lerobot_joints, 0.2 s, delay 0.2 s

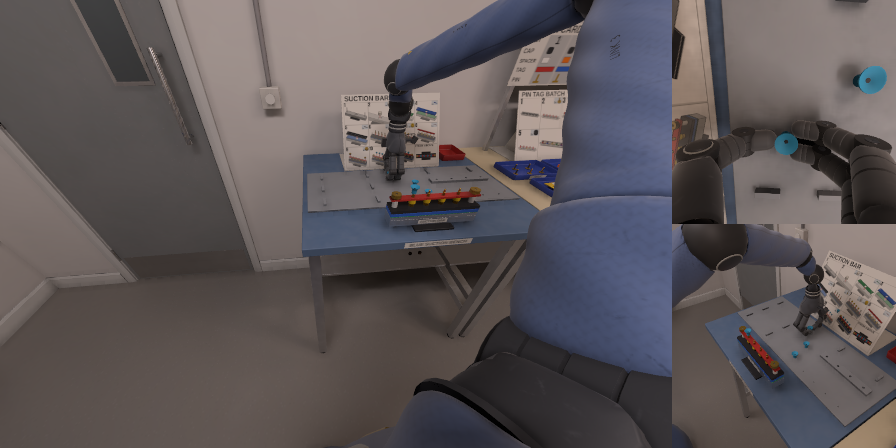R joints -36 136 14 90 -58 35 -37, 764 -626 4, 0 0 -100, -93 38 0, 15, tips 0 -20 159, 15 18 160, -15 18 160. Torso joints 459. Base. Camera 131 -47 428, 69 -36 -63, -47 -88 0
{"j1.pos": -36.4, "j2.pos": 136.0, "j3.pos": 13.9, "j4.pos": 89.7, "j5.pos": -57.8, "j6.pos": 35.1, "j7.pos": -36.7, "grip.pos": 10, "thumb_x.pos": 0.0, "thumb_y.pos": -20.2, "thumb_z.pos": 158.9, "index_x.pos": 15.2, "index_y.pos": 17.8, "index_z.pos": 160.0, "middle_x.pos": -15.2, "middle_y.pos": 17.7, "middle_z.pos": 160.0, "t1.pos": 458.9, "forward.pos": 0.0, "left.pos": 0.0, "turn_left.pos": 0.0}

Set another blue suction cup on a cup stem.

{"j1.pos": -36.4, "j2.pos": 135.9, "j3.pos": 13.9, "j4.pos": 89.7, "j5.pos": -57.8, "j6.pos": 35.1, "j7.pos": -36.7, "grip.pos": 2, "thumb_x.pos": 0.0, "thumb_y.pos": -14.2, "thumb_z.pos": 159.1, "index_x.pos": 15.2, "index_y.pos": 9.9, "index_z.pos": 160.1, "middle_x.pos": -15.2, "middle_y.pos": 9.8, "middle_z.pos": 160.1, "t1.pos": 459.0, "forward.pos": 0.0, "left.pos": 0.0, "turn_left.pos": 0.0}
